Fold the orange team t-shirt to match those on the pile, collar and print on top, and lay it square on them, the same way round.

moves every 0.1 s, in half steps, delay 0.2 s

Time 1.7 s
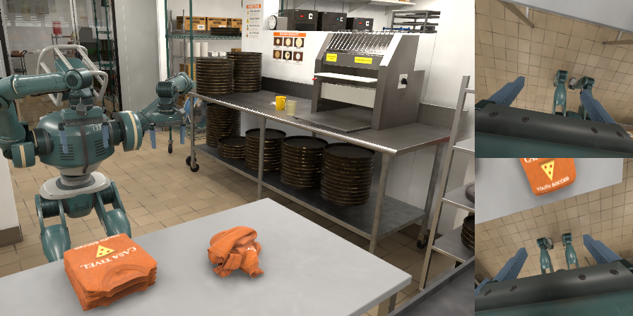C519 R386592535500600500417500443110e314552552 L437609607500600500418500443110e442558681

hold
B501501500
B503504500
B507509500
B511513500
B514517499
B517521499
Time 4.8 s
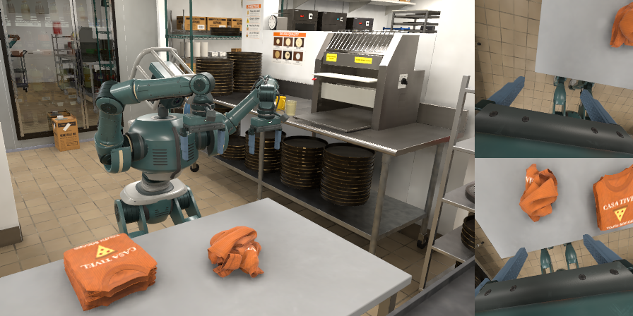C519 R479592526500600500417500444110e407552543 L530609596500600500417500444110e536558671

hold
hold
hold
hold
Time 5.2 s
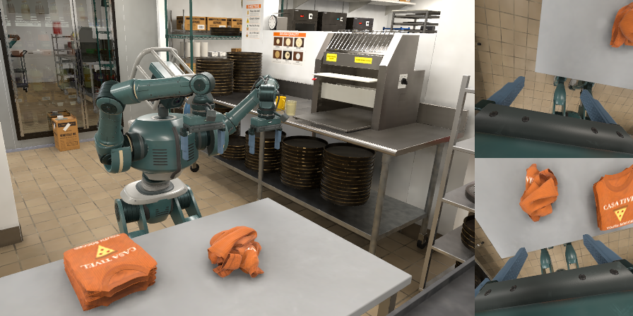C519 R479592526500600500417500444110e407552543 L530609597500600500417500444110e536558671

hold
L503498502
L508496503497498500500
L511496506494494501500
L515494509492492501500e499510524
L519492512489492501500e498512532
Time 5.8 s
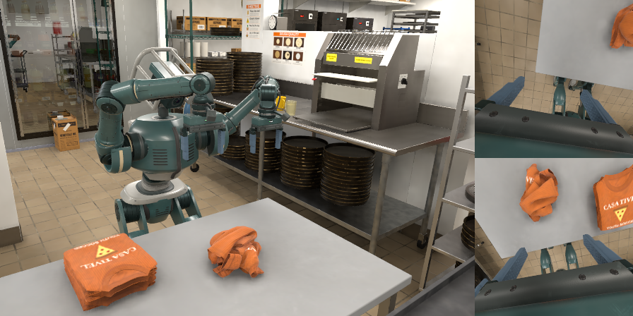C519 R479592526500600500417500444110e407552543 L531608597500600499418499443110e536559672

L523490513488492503500e500516536
L525490514485490503500e501520538
L528490516483488502500e503528542
L528492519482488504500e503534545
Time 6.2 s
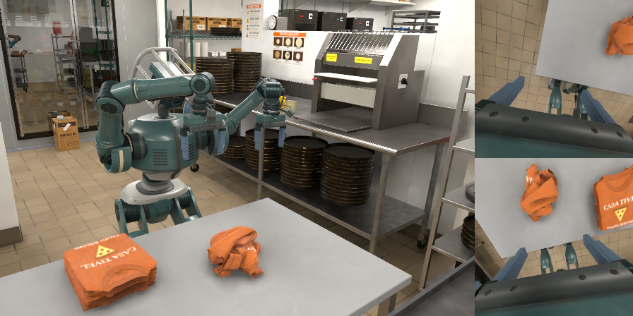C519 R479592526500600500417500444110e407552543 L536607600499600490421493439110e536562678

L529494518480488507500e505540546
L529494515478490509500e506546545
L527496514477490507500e508554542
L526500512477492507500e508558539
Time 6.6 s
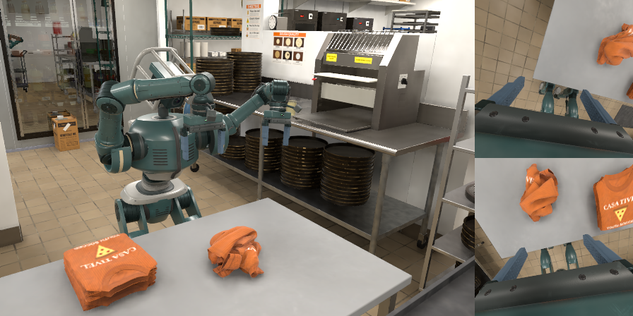C519 R479592526500600500417500444110e407552543 L542605603496597475428480434110e537569688

L522502507474494510500e510562533
L518504499473494512500e513568525
L513506493476496512500e518572516
L508508486477500513500e520574507
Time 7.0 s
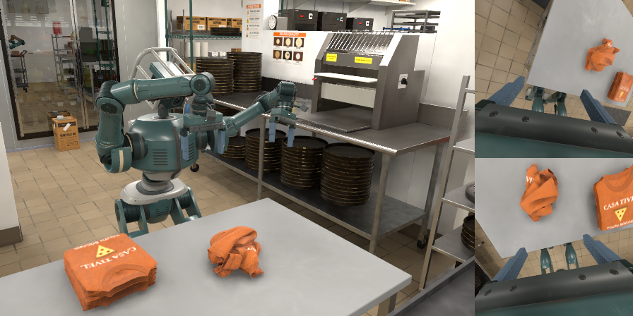C519 R479592526500600500417500444110e407552543 L547605605491590457433463436110e539581696

L502510481477504513500e521572496
L496514476482506514500e521568489
L489516471486508515500e524558478
L483520467491512515500e523556470
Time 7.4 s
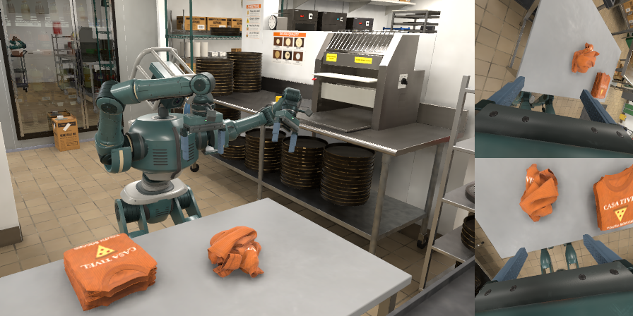C519 R479592526500600500417500444110e407552543 L548606602482580443437446444110e543597698

Re500498500 L475522463495514514500e525546461
L468524463499516512500e526538457
L462522461503520510500e528530448
L458522460505522506500e526518444
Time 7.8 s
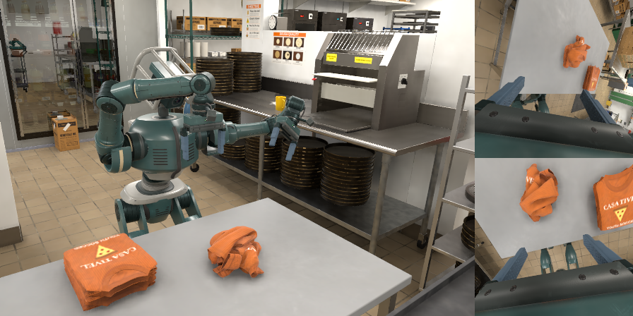C519 R479592526500600500417500444110e407552543 L544611595469574440439436453110e548609692

L455518460508522503500e524504443
L454516462510522500500e521498443
L452514463511522496500e520488437
L453512466513522493500e518482438
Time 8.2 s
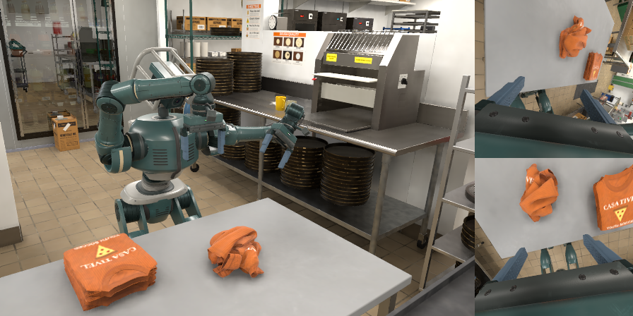C519 R479592526500600500417500444110e407552543 L535615586457575450434436460110e553613680

Re499498502 L454510472513520490500e512474439
Re498496503 L458510475513518487500e507464445
L463510479515518484500e505458448
L469508484516516482500e501452450
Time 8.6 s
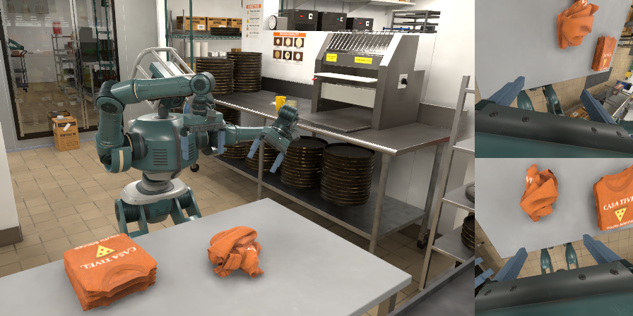C519 R479592526500600500417500444110e407552543 L525618579455582464425444466110e557609666

L475508486516514479500e497448455
L482506491514510478500e494448462
L486504495514508478500e492450468
L492504497514506478500e488448473
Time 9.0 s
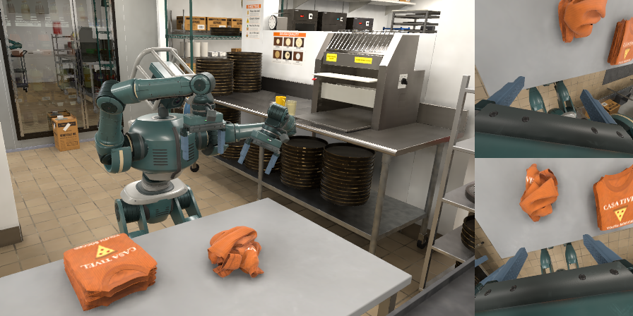C519 R479592526500600500417500444110e407552544 L519619576464591479414459469110e557599656

L498502499513506480500e486448476
L502500501511504479500e485452481
L505498504510502480500e484456485
L508498503509500482500e484460488
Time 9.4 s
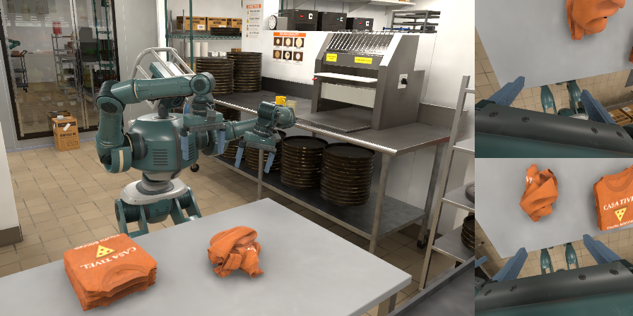C519 R479592526500600500417500444110e407552544 L518620575479597490408477470110e555588649

L510498503508498483500e486464492
L509496505507498485500e485466493
L509496505507498488500e486472495
L508496503506500489500e488478496
